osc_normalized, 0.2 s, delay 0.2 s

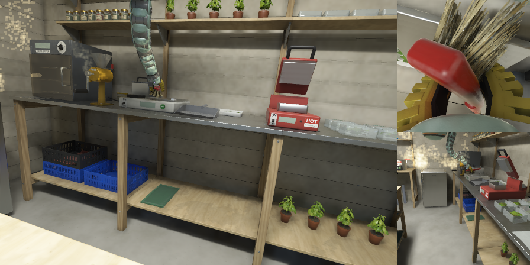R 519 51 997, 64 -2 -77, -30 92 -27, 33. Camera -649 -575 1008, 94 27 -20, 29 -95 8

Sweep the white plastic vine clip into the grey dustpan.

[-0.005, -0.003, -0.026, 0.000, 0.000, 0.000, 1.00]
